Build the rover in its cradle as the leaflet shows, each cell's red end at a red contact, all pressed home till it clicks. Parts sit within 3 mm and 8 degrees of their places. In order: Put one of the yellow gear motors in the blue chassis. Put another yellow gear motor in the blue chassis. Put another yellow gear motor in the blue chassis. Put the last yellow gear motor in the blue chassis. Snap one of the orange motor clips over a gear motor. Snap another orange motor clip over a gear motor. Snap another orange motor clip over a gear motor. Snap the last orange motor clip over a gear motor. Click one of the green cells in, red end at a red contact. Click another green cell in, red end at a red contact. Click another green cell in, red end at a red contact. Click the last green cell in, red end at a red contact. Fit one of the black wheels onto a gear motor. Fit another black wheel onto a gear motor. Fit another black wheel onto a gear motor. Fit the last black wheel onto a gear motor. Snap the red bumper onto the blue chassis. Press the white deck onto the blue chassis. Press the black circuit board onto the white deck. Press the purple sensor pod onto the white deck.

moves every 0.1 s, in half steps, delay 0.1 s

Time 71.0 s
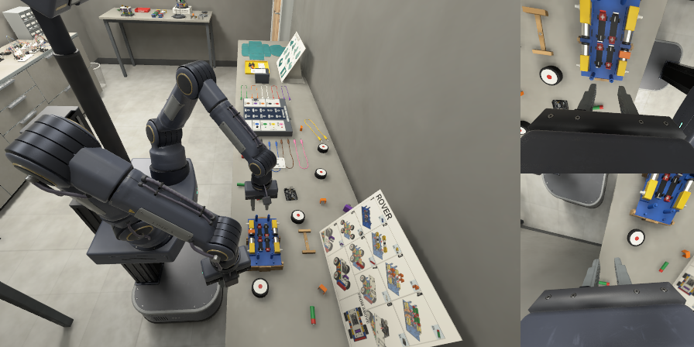C546 R490670309500600501593500538026e426566319 L511684385500600500401500489039e459580421

L543498599500492500500
L542498601500492500500
L542498601500492500500e521506553
L544498605500492500500e521508553
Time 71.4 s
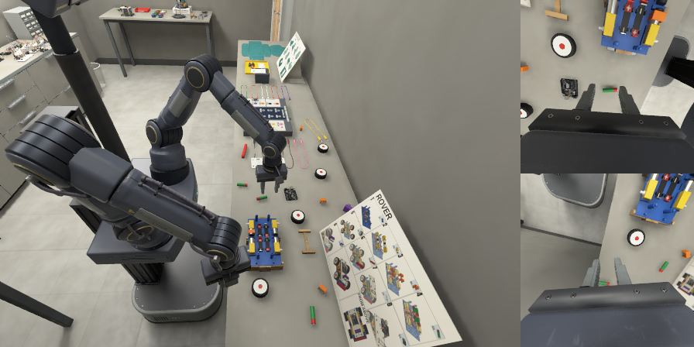C546 R490670309500600501593500538026e426566319 L521684405500600500401500483043e463579432

L542498601500492498500e519510547
L542498601500492498500
L542498601500492500500
L542500601500492500500
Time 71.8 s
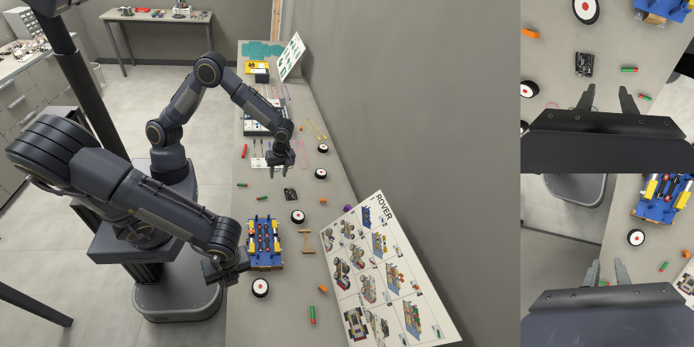C546 R489670309500600501593500538026e426566319 L530684427500600499403500478043e467581443

L543504599502494500500
L541510596502494500500
L530536572500494498500
L518560545500494498500
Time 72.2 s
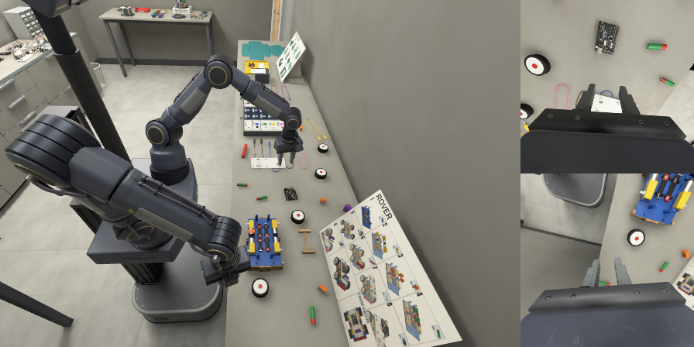C546 R489670309500600501593500538026e426566319 L539685446500600500404500473043e472586451

L507556518
L502538504
L498516500
L498504500
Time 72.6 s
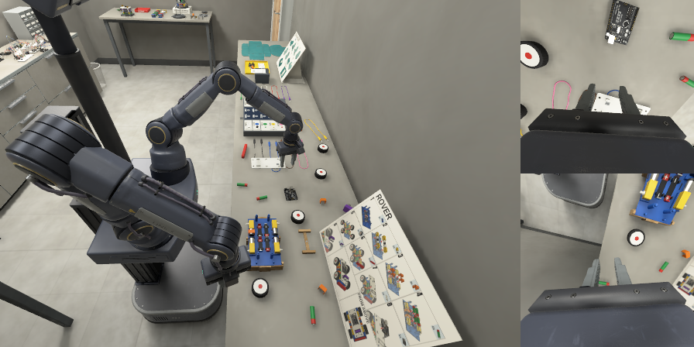C546 R490670309500600501593500538026e426566319 L542696454500600500405500470043e477593453

hold
hold
B501500499
B505503491
B514508475
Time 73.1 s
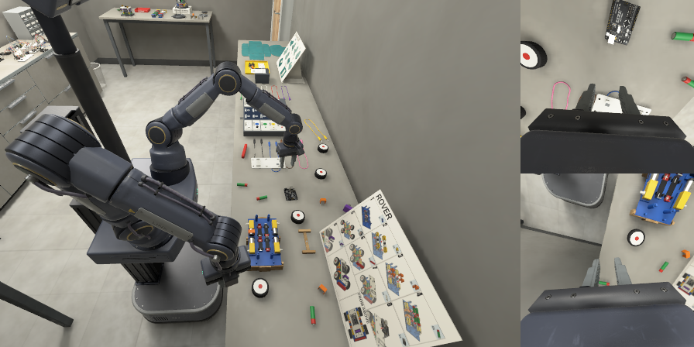C546 R489670309500600501593500538026e426566319 L542697454500600500405500470043e478593453

B524514458
B532518444
B536520435
L498500502 B537520434
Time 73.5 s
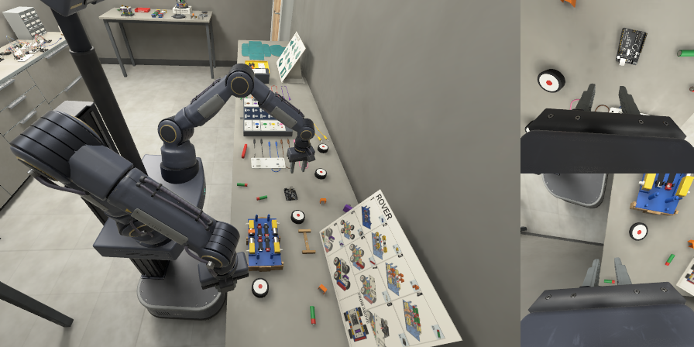C546 R488670305500600501596500527026e427566323 L557696443501600500402501481043e493593449

B536519436
B531517444
B523513459
B514508475
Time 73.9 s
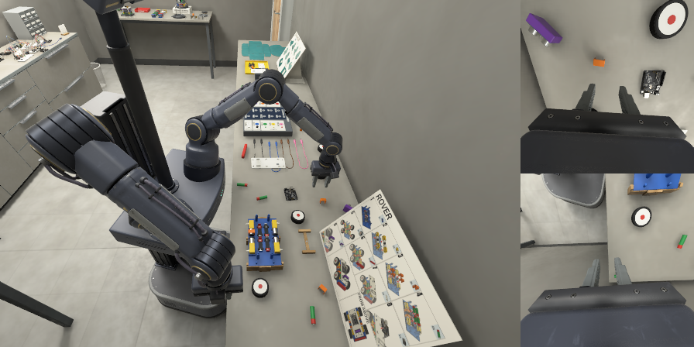C546 R486670300500600500599500511026e428566327 L577697424500600500400500498043e516593440

hold
hold
hold
hold
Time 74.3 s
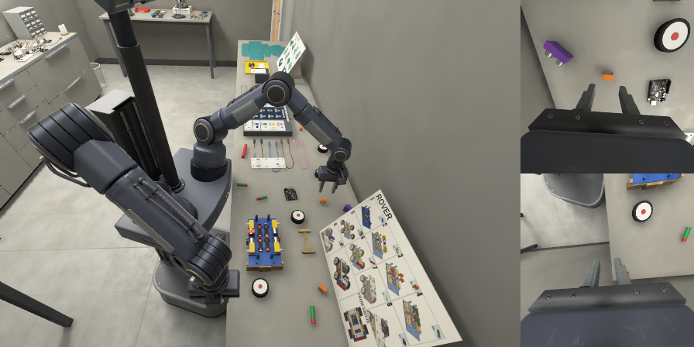C546 R484670298500600500600500505026e428566328 L582696416500600500400500504043e521592437

hold
hold
hold
L498512498
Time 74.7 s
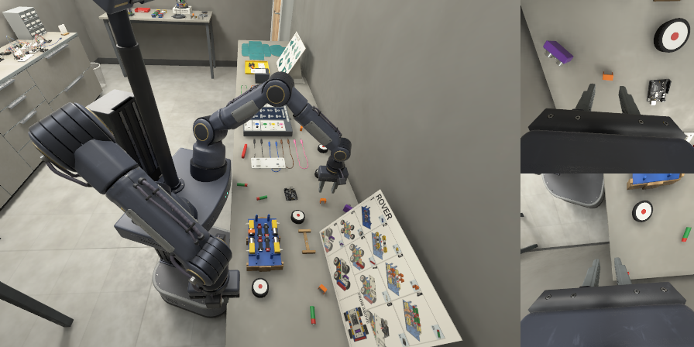C546 R484670298500600500600500505026e428566328 L583697416500600500400500504043e521593437

L498528496
L498550494500502500500
L498562494
L498558498
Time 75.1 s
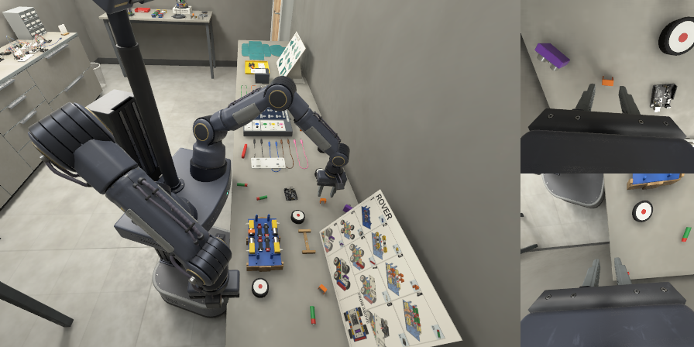C546 R484670298500600500600500505026e428566328 L583702415500600500400500504043e523596436

L498538500
L498518502
hold
hold
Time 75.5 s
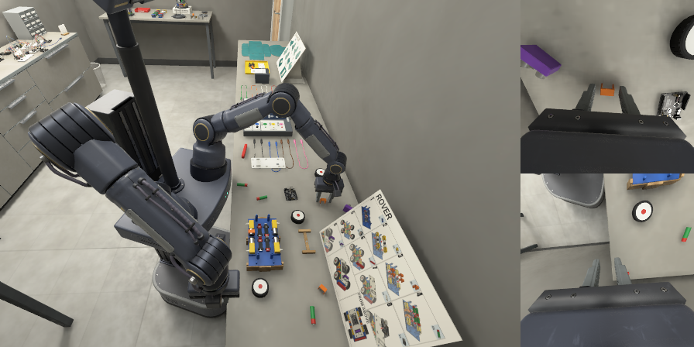C546 R484670298500600500600500505026e428566328 L582712415500600500400500505043e527601434

L500498500500500500460
L500498500500500500460
L498498500500500500460
L498498502500500500463
hold
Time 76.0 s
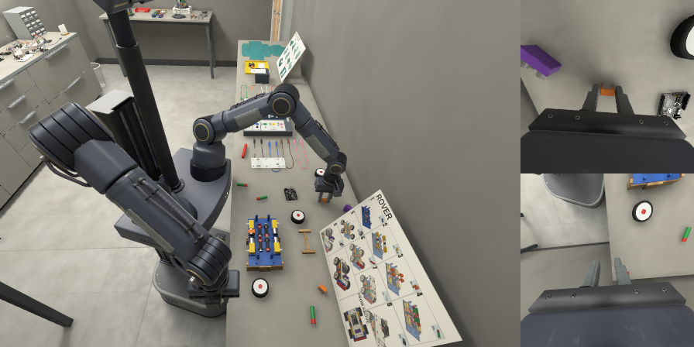C546 R484670298500600500600500505026e428566328 L583712415500600500400500505024e527601434

hold
hold
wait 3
L498484500
L498466500500502500500
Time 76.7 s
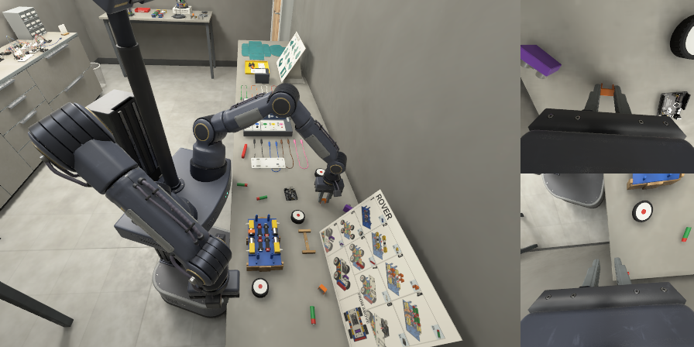C546 R484670298500600500600500505026e428566328 L582712415500600500400500505023e527601434

L494440498500510500500
L488424495500522500500
L471430482500542500500
L454448469500560500500
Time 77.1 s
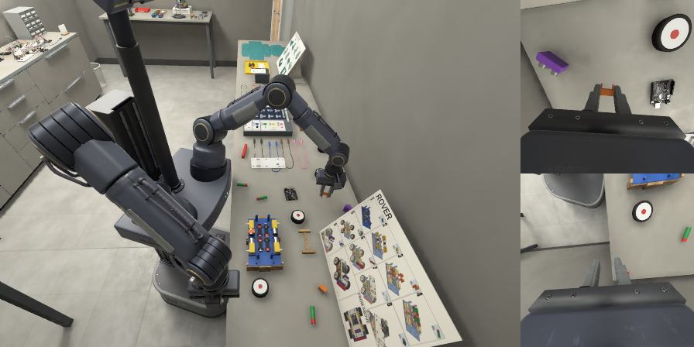C546 R484670298500600500600500505026e428566328 L582701414500600500401500513023e522594436

L442466461500568500500
L436478456500568500500
L434486454500568500500
L432486454500568500500
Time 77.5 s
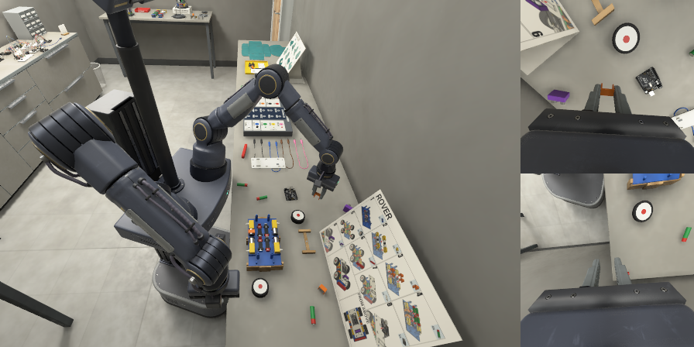C546 R484670298500600500600500505026e428566328 L569692405501600500421501561023e516586438

L434486456500566500500
L434486456500566502500
L432486454500566502500
L434486454500566500500e488490501
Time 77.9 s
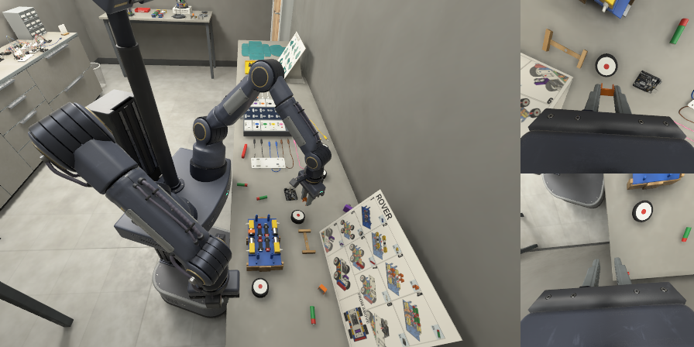C546 R484670298500600500600500505026e428566328 L557690396500600500455501589023e511582438

L436486456500566500500e490492499
L434486456500568500500e490492497
L434486456500566500500e490494493
L432486454500566500500
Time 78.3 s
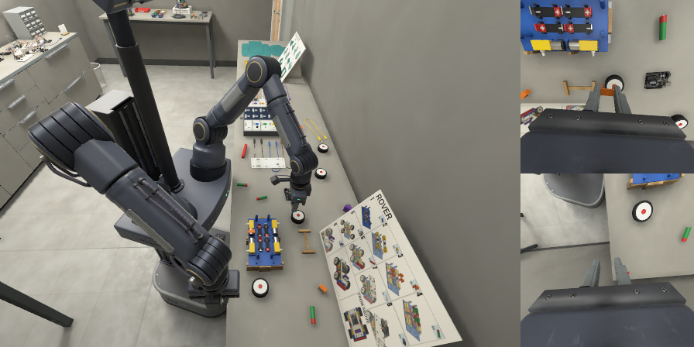C546 R484670298500600500600500505026e428565328 L541687385500600500509500600023e508580437

L432486454500566500500
L436486456500566500500
L434486456500568500500
L434486456500566500500
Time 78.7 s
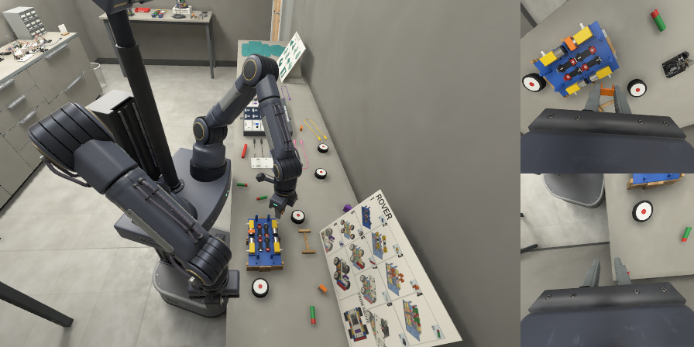C546 R484670298500600500600500505026e428566328 L528684375500600500556500583023e506579435

L434486456500566500500
L434486456500566500500
L434490456500566500500
L436498456500566500500
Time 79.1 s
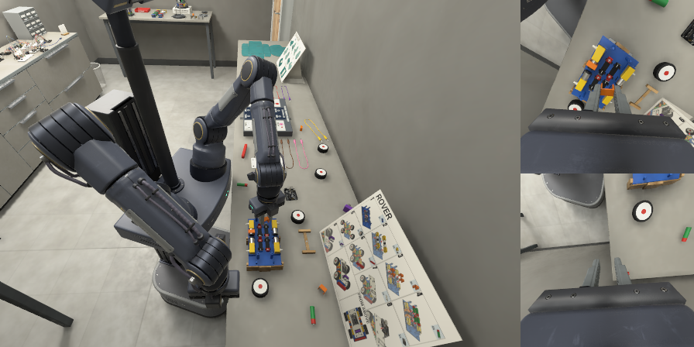C546 R484670298500600500600500505026e428566328 L514681365501600500589499546023e504579431

L448520465500560502500
L463542476500550502500
L481546489498530500500
L492536498
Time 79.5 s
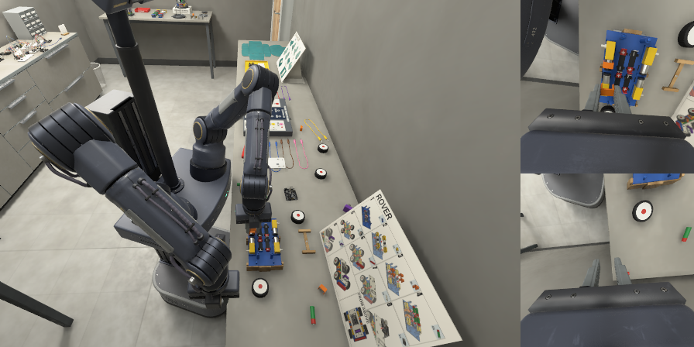C546 R484670298500600501600500505026e428566329 L505686359500600501599500510023e506583423

L500518502
hold
L500500504500500500500
hold
hold
